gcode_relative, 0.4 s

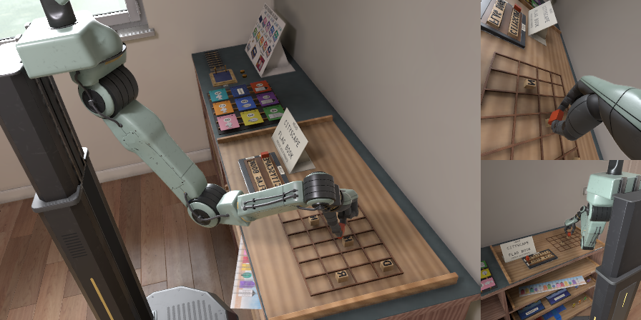R 622 -225 923, 14 -11 -98, 61 79 0, 10, tips 20 36 148, 21 78 150, 8 54 76, -13 51 68. Base. Camera 280 -1024 1802, 9 81 -58, 98 -19 -12

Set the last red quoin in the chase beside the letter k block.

G91 G1 X-31.4 Y90.1 Z14.5 A-0.1 B0.3 C-9.9 S0.0
